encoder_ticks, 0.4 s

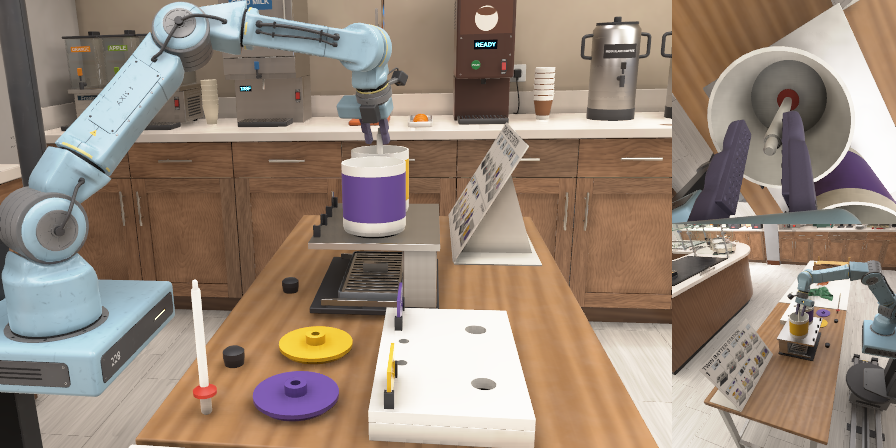R joints -53 40 -47 72 30 82 86, 597 350 298, 14 40 -90, 95 -31 1, 26. Torso joints 476. Base. Camera 693 -954 477, -14 95 -26, 99 14 -3
1441,2507,1510,2873,2387,2976,3025,26,476,0,0,2048

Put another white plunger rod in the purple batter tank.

1437,2438,1485,2927,2334,2996,3028,26,476,0,0,2048
